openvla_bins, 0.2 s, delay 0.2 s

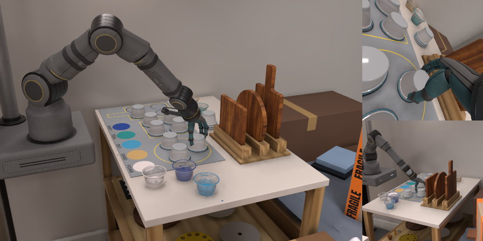R 59 67 1349, 4 93 36, 59 -31 75, 56, tips 14 4 105, 20 73 105, 6 73 105. Base. Camera 616, 0 -92 -38

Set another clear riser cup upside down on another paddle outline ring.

129 111 124 128 128 128 215 127 128 128 128 128 128 128 128 128 128 128 128
